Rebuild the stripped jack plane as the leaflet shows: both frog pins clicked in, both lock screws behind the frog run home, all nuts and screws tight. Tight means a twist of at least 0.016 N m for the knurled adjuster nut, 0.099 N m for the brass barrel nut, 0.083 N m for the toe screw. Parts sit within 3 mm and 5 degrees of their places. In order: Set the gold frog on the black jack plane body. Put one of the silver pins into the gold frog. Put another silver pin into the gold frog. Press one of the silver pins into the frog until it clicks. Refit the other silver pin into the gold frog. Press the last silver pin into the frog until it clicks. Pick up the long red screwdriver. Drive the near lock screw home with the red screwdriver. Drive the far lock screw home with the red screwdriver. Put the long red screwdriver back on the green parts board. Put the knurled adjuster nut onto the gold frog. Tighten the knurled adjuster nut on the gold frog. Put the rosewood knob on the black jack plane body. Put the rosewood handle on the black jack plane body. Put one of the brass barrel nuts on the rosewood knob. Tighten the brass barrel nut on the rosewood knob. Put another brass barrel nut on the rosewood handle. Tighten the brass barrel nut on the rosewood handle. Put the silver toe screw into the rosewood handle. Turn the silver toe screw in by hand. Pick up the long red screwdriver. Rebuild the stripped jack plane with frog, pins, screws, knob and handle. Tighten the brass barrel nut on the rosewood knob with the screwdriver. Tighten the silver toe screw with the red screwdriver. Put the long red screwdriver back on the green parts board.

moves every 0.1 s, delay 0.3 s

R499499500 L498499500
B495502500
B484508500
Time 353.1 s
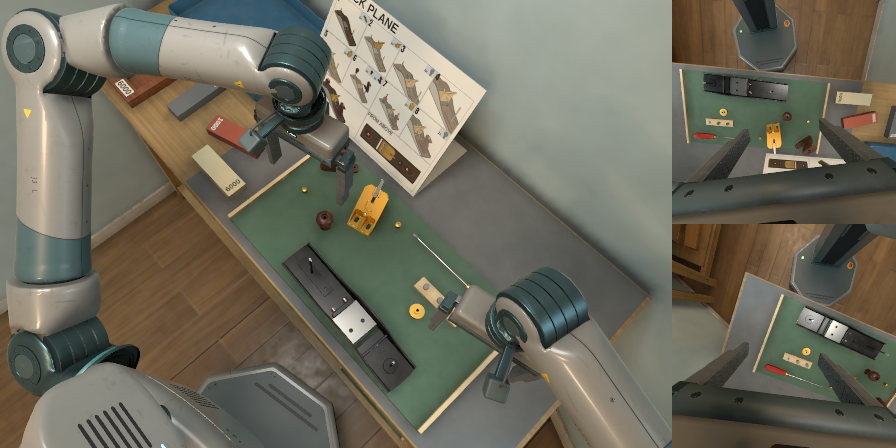C567 R554692280500600500418500557128e590639205 L489677348500600500418500557128e406623365

L497499498 B470515500
B459521500
B454523500
B457522500
R501501501 B467516500
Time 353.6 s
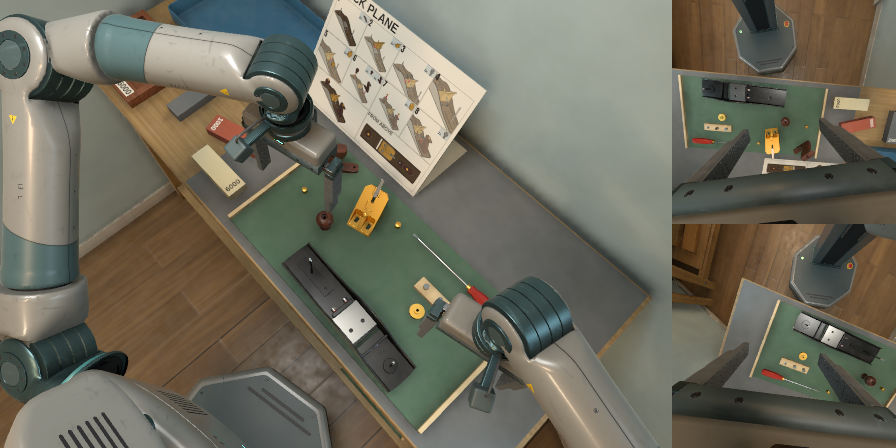C567 R547692276499600500418499557128e584639201 L481677344499600500418500557128e400623361

B482509499
hold
hold
hold
hold
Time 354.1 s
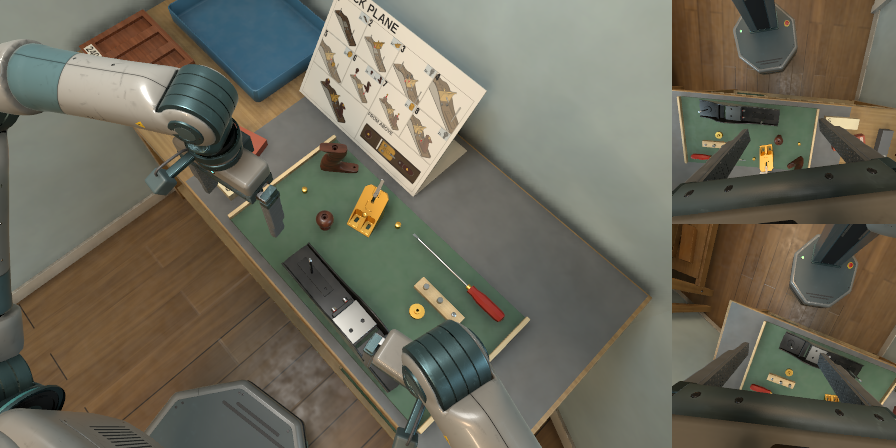C567 R528691266500600500418500557128e565639191 L463676334500600500418500557128e382623351

hold
hold
hold
hold
hold
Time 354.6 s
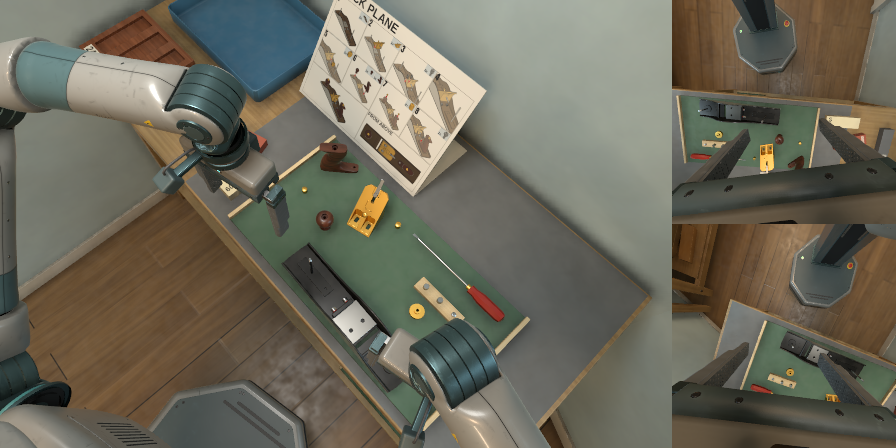C567 R529691266500600500418500557128e566639191 L464676334500600500418500557128e382623351

hold
hold
L506505504500500500497
L515512509500500500492
L528522516
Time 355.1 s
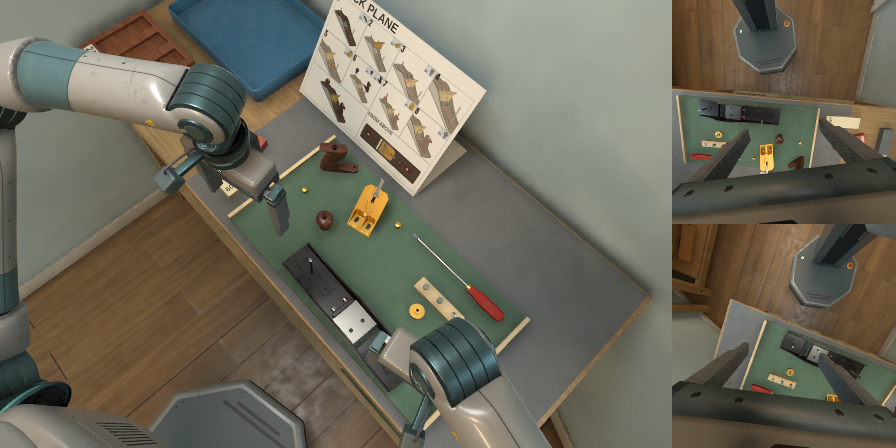C567 R530692266499600500418500557128e565639191 L464677334500600500418500557128e382623351

L537529521500500500494
L542533524e538521504
L544535526501500499495e540521502
L544535526501499499500
L545535526501499499494
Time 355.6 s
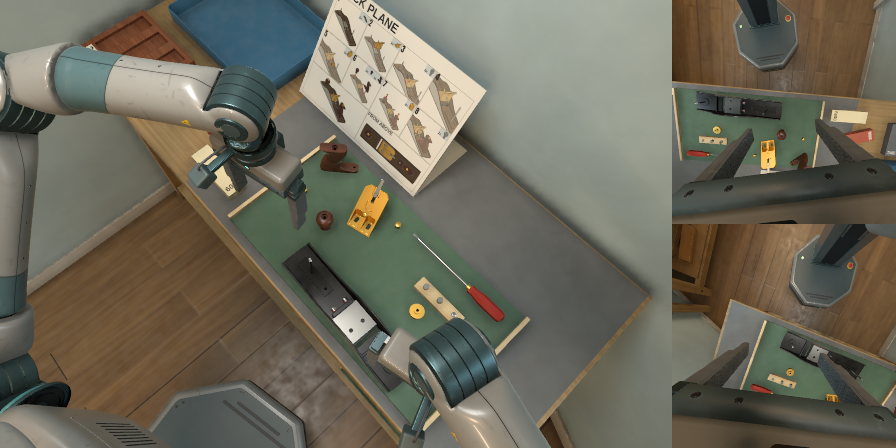C567 R530692266500600500418500557128e565639191 L474684340499600499418500557114e389627353

L545536527
L546536527501500499494
L545536527
L545535526501500499495
L545535526
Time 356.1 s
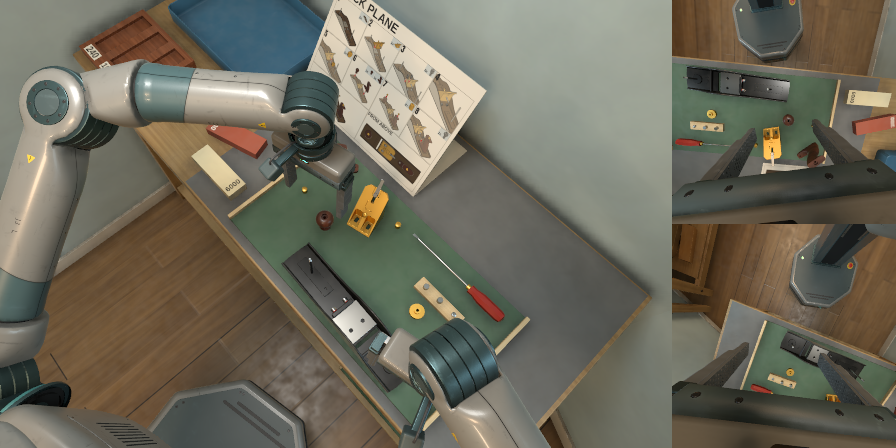C567 R530692266500600500418500557128e565639191 L493699351499600499417500556097e407637353

L544535526501500499496
L540534524
L533532520
L522526513
L511520507
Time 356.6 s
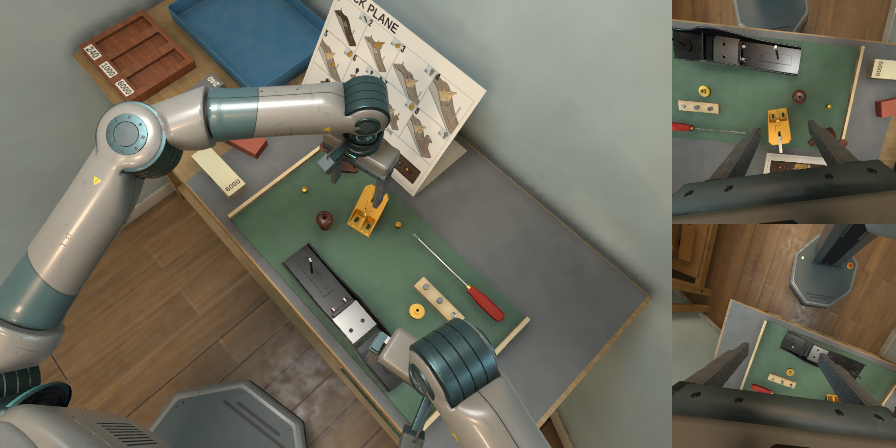C567 R530692266500600500418500557128e565639191 L512714362499600499417500556088e427650349

L503511503
L499505501501499499500
hold
hold
hold
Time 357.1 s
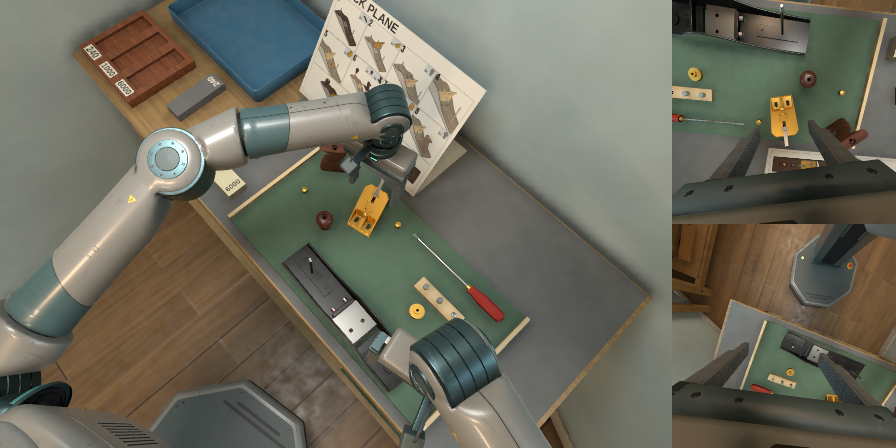C567 R530692266500600500418500557128e565639191 L520724366500600500417500556088e438659344

hold
hold
L498498499
L497497499
hold
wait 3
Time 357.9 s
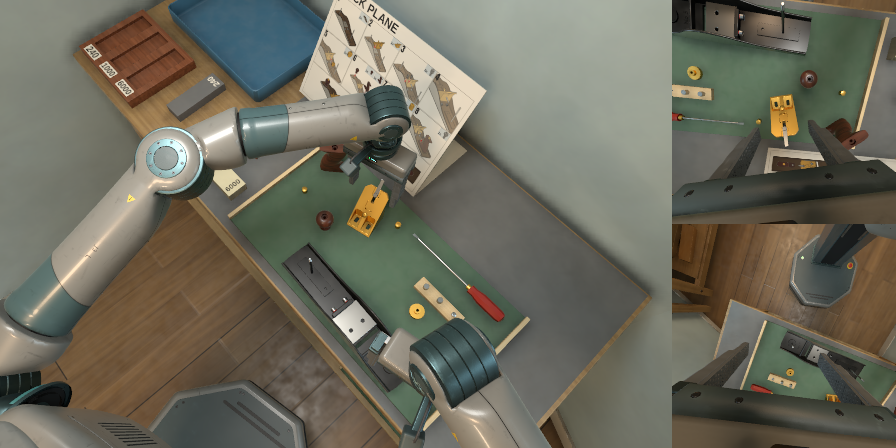C567 R530692266500600500418500557128e565639191 L520724366500600500417500555088e437659344

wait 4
L498508499
L499517499
L499529499500501500500e503513501
L499534500e503517502
L499535500
L498532499
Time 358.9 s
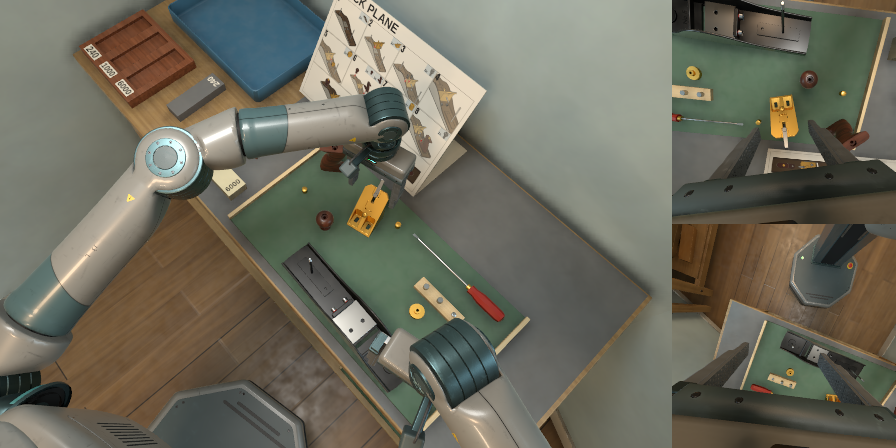C567 R530692266500600500418500557128e565639191 L520726366500600500417500555088e437660345

L498524499
L498515500
L499508500
hold
hold
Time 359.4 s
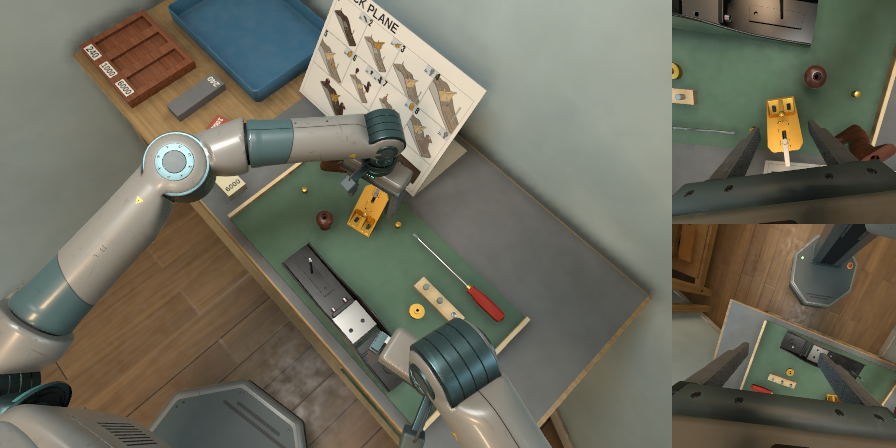C567 R530692266500600500418500557128e565639191 L520739366500600500417500556088e437666346

L498499499
L498499499500500500460
L498498499500500500460
L498498499500500500460
L498498499500500500490
